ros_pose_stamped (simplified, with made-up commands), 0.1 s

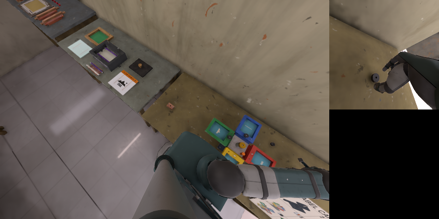R 523 -582 850, -9 -10 -99, 74 -67 0, 28, tips 15 17 124, 15 77 125, 7 43 74. Base. Camera -18 210 1726, 27 24 -93, 66 -75 0
pose: {position: {x: 0.5229, y: -0.5819, z: 0.8499}, orientation: {x: 0.911, y: 0.406, z: -0.061, w: 0.029}}
gripper: {position: 0.0282}
thumb: {thumb_x: 0.0153, thumb_y: 0.0169, thumb_z: 0.1244}
index: {index_x: 0.0150, index_y: 0.0768, index_z: 0.1254}
middle: {middle_x: 0.0066, middle_y: 0.0434, middle_z: 0.0738}
base: {forward: 0.0000, left: 0.0000, turn_left: 0.000}

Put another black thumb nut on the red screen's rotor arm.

pose: {position: {x: 0.5247, y: -0.5870, z: 0.8338}, orientation: {x: 0.911, y: 0.406, z: -0.062, w: 0.024}}
gripper: {position: 0.0226}
thumb: {thumb_x: 0.0153, thumb_y: 0.0199, thumb_z: 0.1244}
index: {index_x: 0.0150, index_y: 0.0728, index_z: 0.1254}
middle: {middle_x: 0.0066, middle_y: 0.0437, middle_z: 0.0731}
